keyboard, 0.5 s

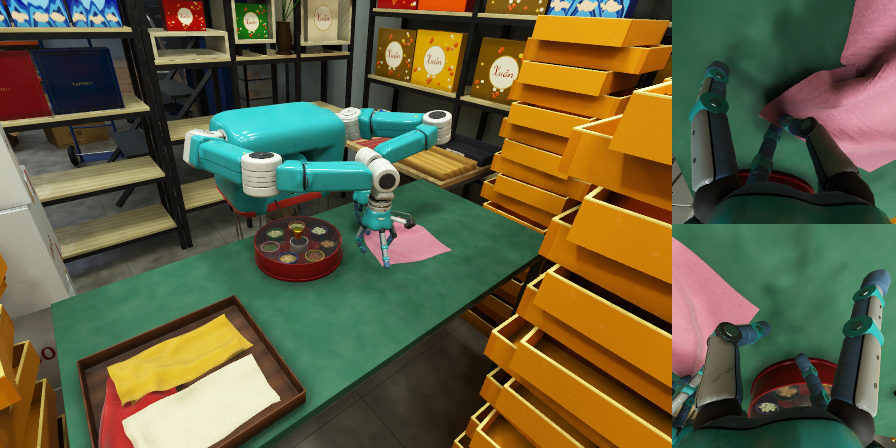R 126 564 805, 0 100 -1, -97 -1 -25, 43, tips 0 -29 123, 91 0 113, 0 28 123, -96 0 108. L 118 620 1046, 0 100 0, 99 0 10, 0, tips 0 1 123, 75 0 122, 0 -8 127, -75 0 122. Base. Camera 648, 2 52 85, 100 -4 0

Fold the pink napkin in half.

R> d38 f35 w43 k2 q6 l1
